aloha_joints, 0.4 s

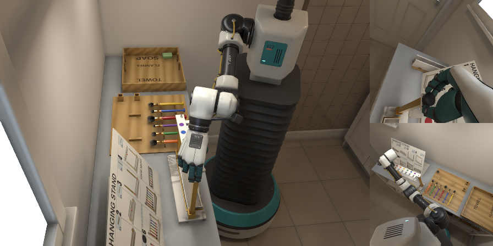R joints 62 -6 72 -5 -95 1, 674 -176 259, 0 1 -100, 100 2 0, 22, tips 14 28 125, 24 65 126, 6 65 126, -10 41 66, -22 39 60. Torso joints 345. Base. Camera 1276 -101 1016, -72 -15 -68, -25 97 6
[1.084, -0.111, 1.250, -0.082, -1.653, 0.021, 0.23, 0.014, 0.028, 0.125, 0.024, 0.065, 0.126, 0.006, 0.065, 0.126, -0.010, 0.041, 0.066, -0.022, 0.039, 0.060, 0.345, 0.000, 0.000, 0.000]

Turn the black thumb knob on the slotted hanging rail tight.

[1.185, -0.246, 0.908, -0.661, -1.691, 0.883, 0.06, 0.017, 0.044, 0.120, 0.023, 0.056, 0.124, 0.006, 0.057, 0.122, -0.010, 0.041, 0.061, -0.020, 0.040, 0.056, 0.345, 0.000, 0.000, 0.000]
